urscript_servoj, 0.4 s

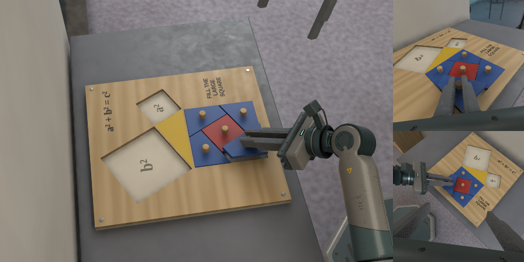R joints -17 106 35 141 -77 65 29, 432 -311 1083, 35 25 -90, 53 -85 -3, 128. L joints 45 11 -76 120 5 -74 -129, 538 -176 859, 63 -57 -53, -66 -75 0, 14. Torso joints 674. Camera 825 565 1955, -13 -58 -81, -98 21 0
servoj([-0.2895, 1.8586, 0.6114, 2.4688, -1.3521, 1.1303, 0.5071]) # right
rq_move(0) # right
servoj([0.7782, 0.2001, -1.3349, 2.0926, 0.0890, -1.2881, -2.2519]) # left
rq_move(227) # left
set_torso([0.674])

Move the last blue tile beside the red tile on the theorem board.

servoj([0.7686, 0.2035, -1.3426, 2.0855, 0.0777, -1.2751, -2.2498]) # left
rq_move(254) # left
